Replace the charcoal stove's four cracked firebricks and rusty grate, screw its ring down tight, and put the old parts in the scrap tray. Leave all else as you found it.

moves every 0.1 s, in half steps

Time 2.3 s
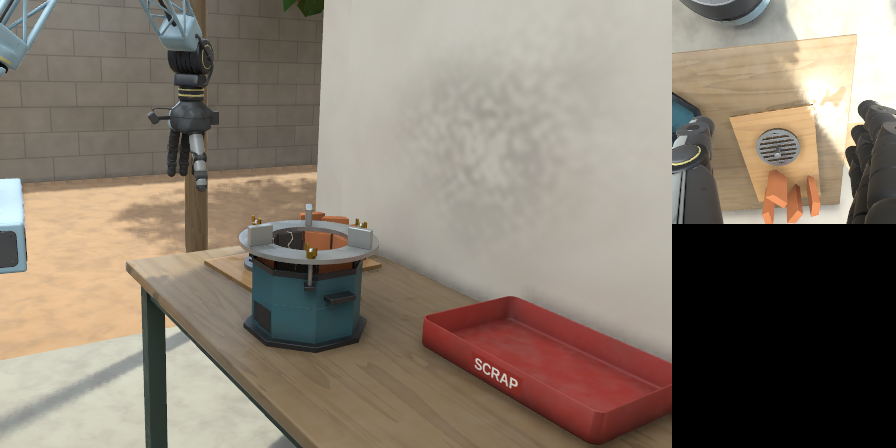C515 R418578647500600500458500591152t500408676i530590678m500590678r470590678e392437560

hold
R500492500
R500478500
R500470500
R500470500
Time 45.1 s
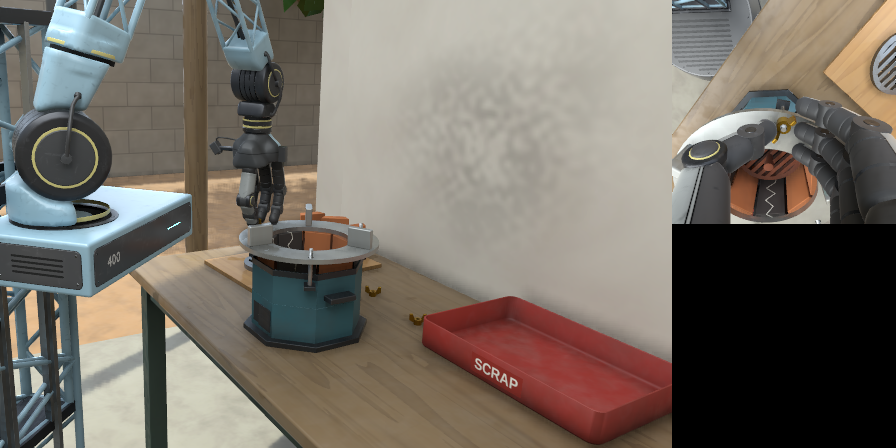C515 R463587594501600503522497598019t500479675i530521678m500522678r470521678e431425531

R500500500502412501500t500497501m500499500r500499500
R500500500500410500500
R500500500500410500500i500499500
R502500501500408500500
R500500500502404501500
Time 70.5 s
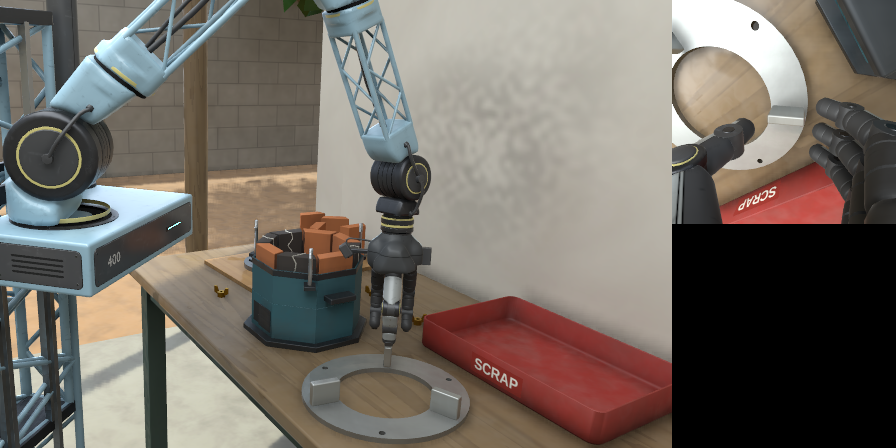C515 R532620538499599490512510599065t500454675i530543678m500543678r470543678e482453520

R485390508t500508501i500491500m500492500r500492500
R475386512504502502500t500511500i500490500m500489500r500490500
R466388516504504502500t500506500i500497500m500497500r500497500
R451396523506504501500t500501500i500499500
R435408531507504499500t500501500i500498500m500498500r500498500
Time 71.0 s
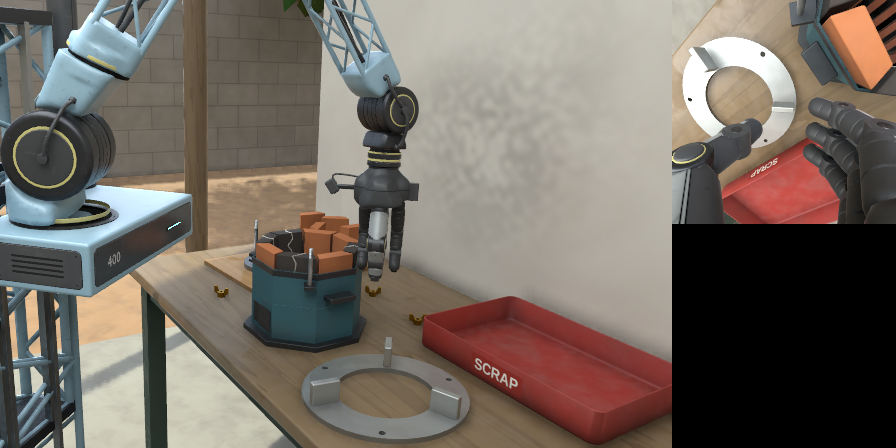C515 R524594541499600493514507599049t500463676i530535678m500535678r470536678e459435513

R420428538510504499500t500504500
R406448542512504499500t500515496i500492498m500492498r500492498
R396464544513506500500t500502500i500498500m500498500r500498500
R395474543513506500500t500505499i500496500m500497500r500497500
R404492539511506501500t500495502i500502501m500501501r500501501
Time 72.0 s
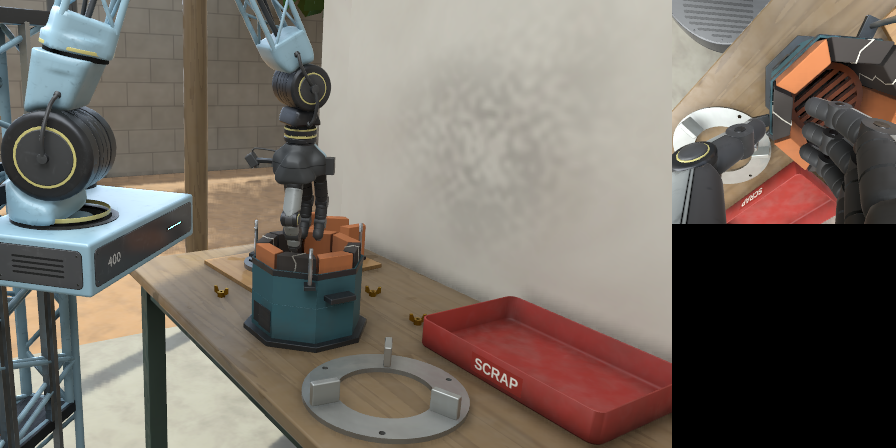C515 R487586557502600508520492598041t500467676i530531678m500531678r470531678e430423513

hold
hold
hold
hold
R499500502
R501500503
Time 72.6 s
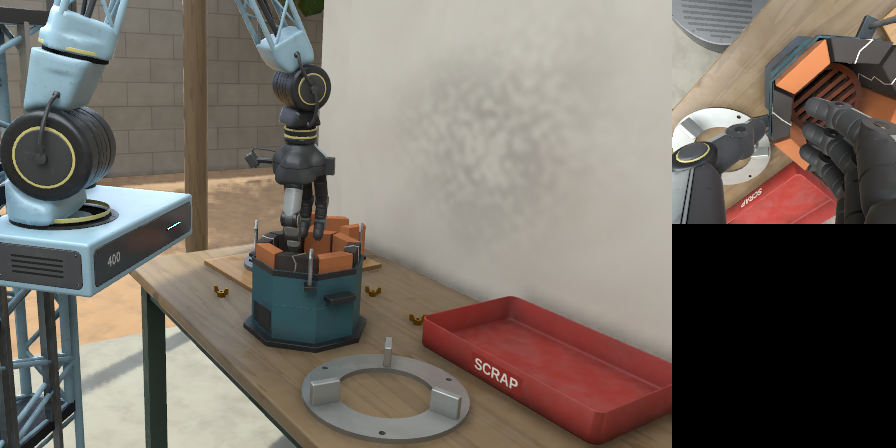C515 R487586558501600508520492598041t500467676i530531678m500531678r470531678e431423513

hold
hold
hold
R500514500
R500530500498502499500
R501542498
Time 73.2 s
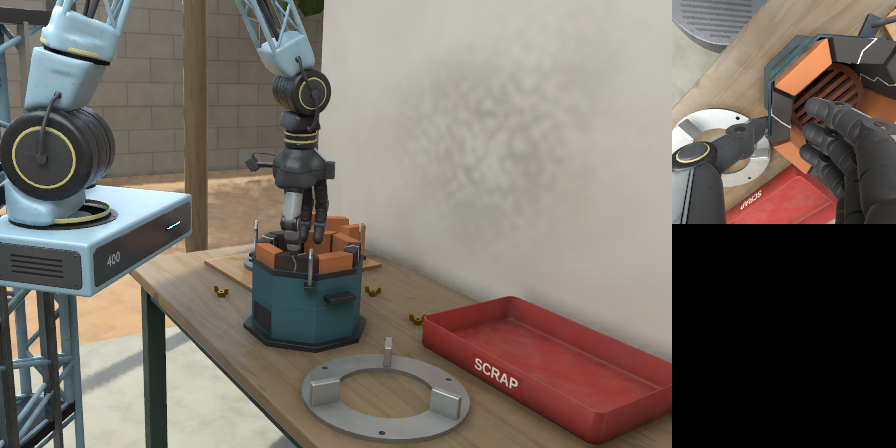C515 R487589558502600507521492598042t500467676i530531678m500531678r470531678e434424514

R500544500t500502500i500498500m500498500r500499500
R498538499t500505500i500495500m500495500r500495500
R500528500t500509500i500491500m500492500r500492500
R500514500t500511500i500489500m500490500r500489500
Rt500504500i500498500m500497500r500497500
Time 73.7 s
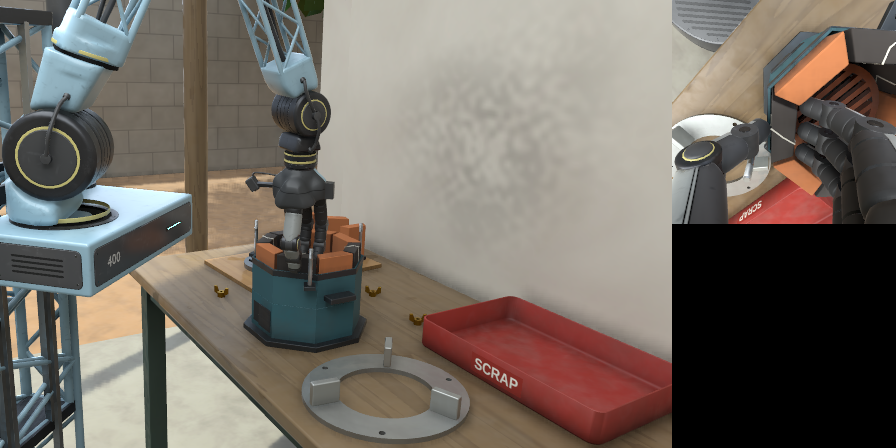C515 R487597558502600507521493597027t500474676i530524678m500524678r470524678e443428516

Rt500505498i500498499m500498499r500498499
Rt500513494i500494497m500495497r500494497
Rt500523490i500488496m500489496r500488496
Rt500520491i500489496
Rt500515494i500490497
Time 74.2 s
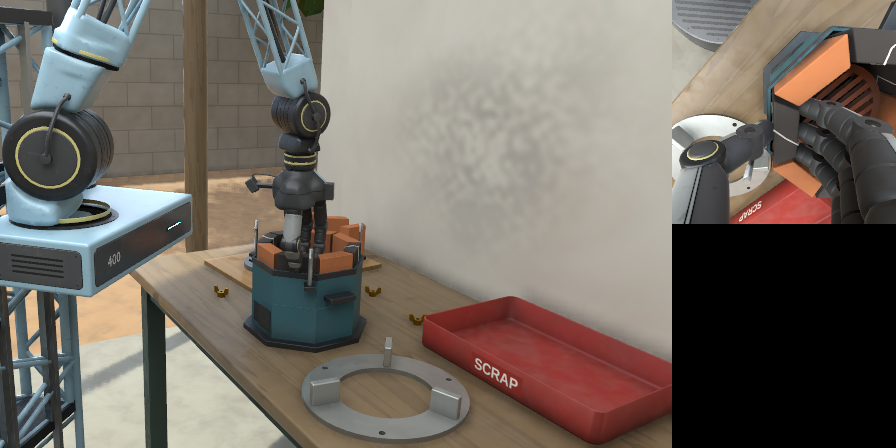C515 R487598558502600507521493598021t500479674i530522677m500523677r470523677e443428516

Rr500490497
hold
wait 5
R499476497
R501452498
R498422499t500516494r500489497
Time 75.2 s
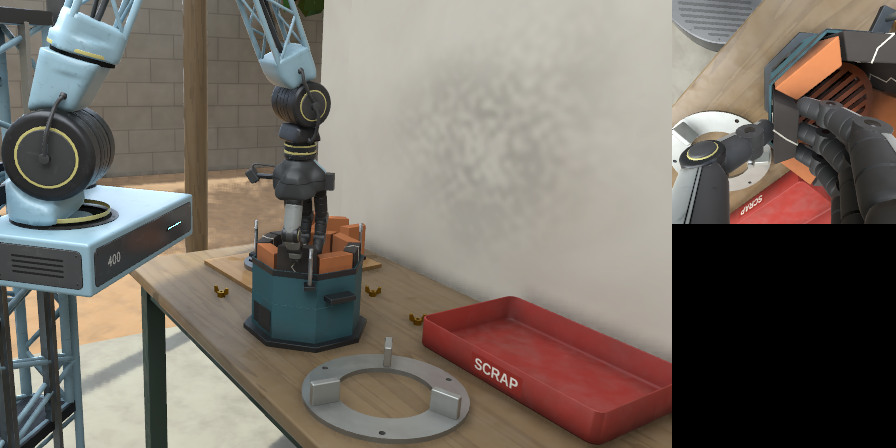C515 R487591557502600507521493598021t500478674i530521677m500522677r470522677e438426515

R500402500t500519492i500489496m500488496r500488496
R500394500t500521491i500487496m500487496r500487496
R504400500t500523490r500486495
R519426499i500487496m500486496
R540454497501498503500
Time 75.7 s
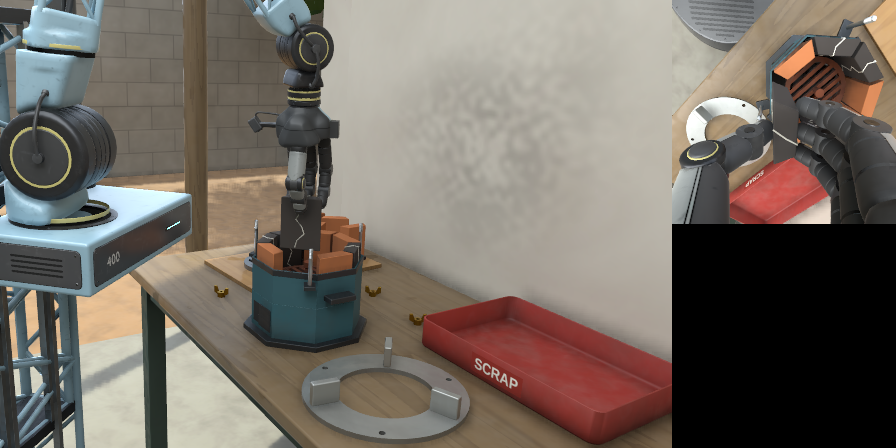C515 R490568557502600507521493598020t500478675i530521677m500522677r470522677e415420512

R572478493501494503500
R601490491500492500500
R619500490500492500500
R625510488500492500500
R624520485500490500500
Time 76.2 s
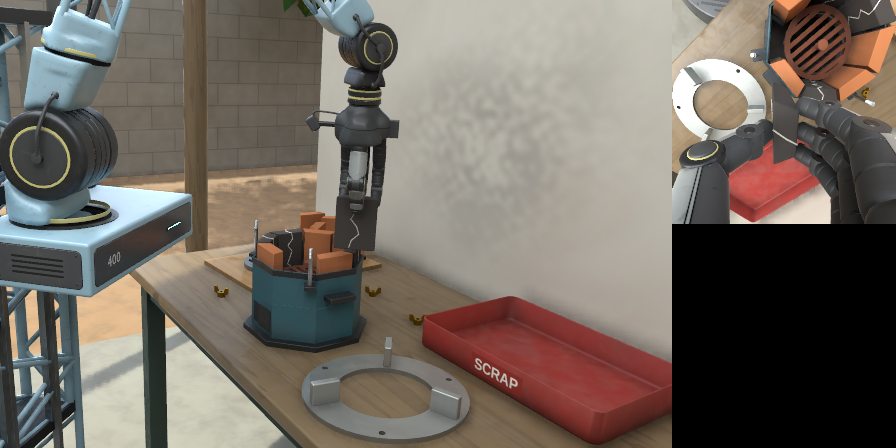C515 R518568555500600508513492599020t500478675i530521677m500521677r470522677e435424510

R621528486499490497500
R619534487499490497500
R618538489499490497500
R619540487501490498500
R619540487501492498500
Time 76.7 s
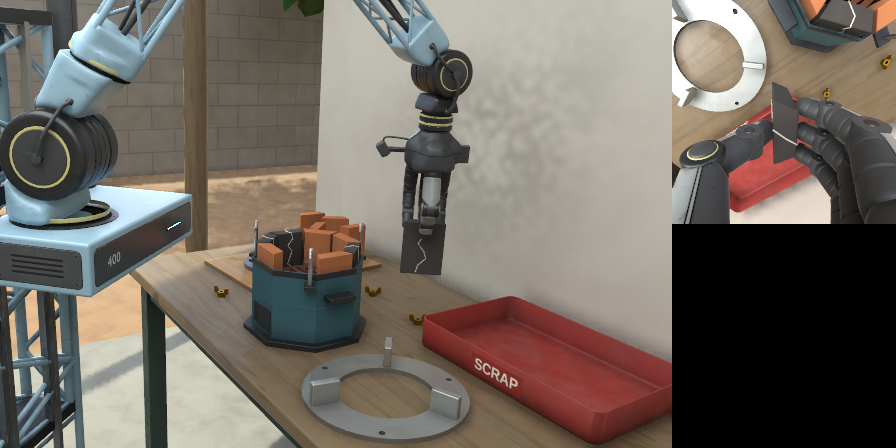C515 R549578551499600508504492600020t500478675i530521677m500521677r470522677e463438507

R619542487501492498500e590564501
R616544488499490497500e588568502
R616544488500490496500e585574498
R616546488500490496500
R614548487501490498500
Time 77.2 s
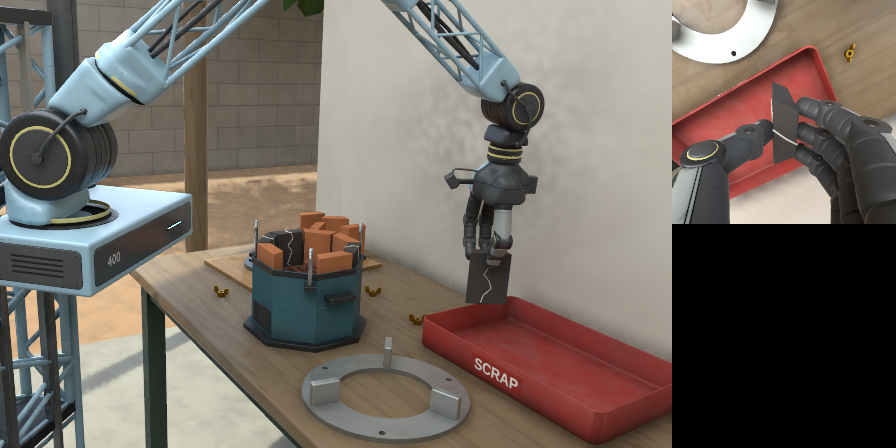C515 R580590548499600507496493600020t500478675i530521677m500521677r470522677e487457506

R613550489501492498500
R611556488499492497500
R606560489500490496500
R596568491500490496500
R581570489499494497500
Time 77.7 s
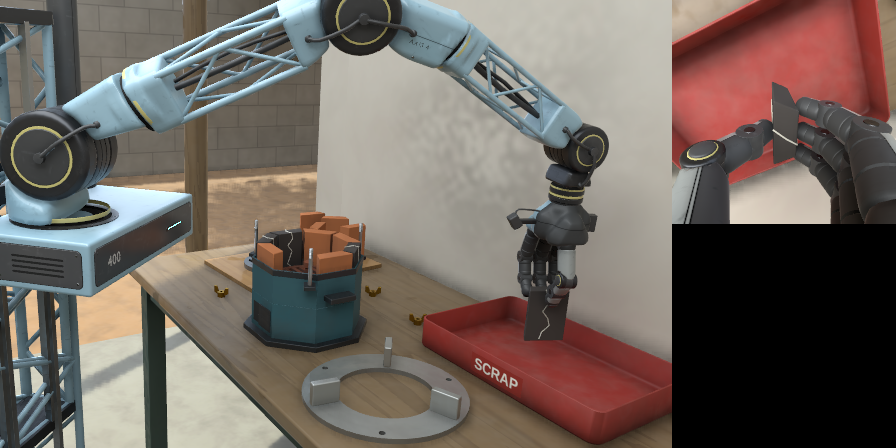C515 R607606544498600507488492599020t500478675i530521677m500521677r470522677e507485506

R551560494499496497500
R525546500
R506532501
R501526503
R499516502
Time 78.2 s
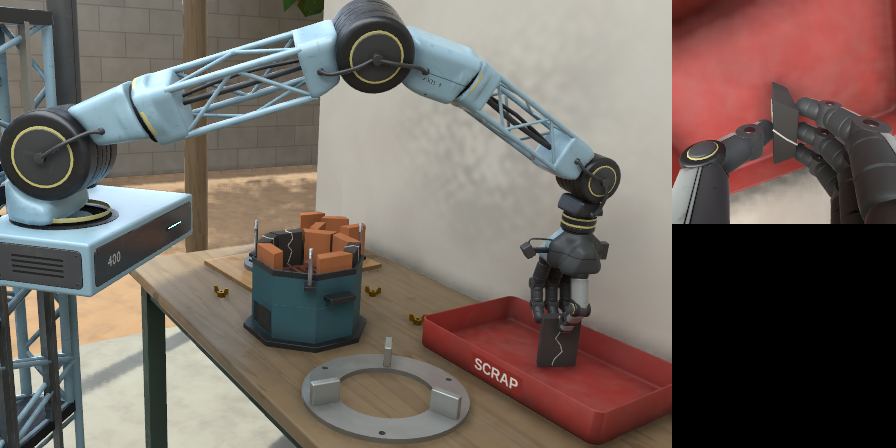C515 R612618544499600507486493599020t500478675i530521677m500521677r470522677e513498508

hold
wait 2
R497502501t500512496i500493498m500493498r500493498
Rt500501500i500499500m500499500r500499500
R500500500t500499500i500501500m500501500r500501500
hold
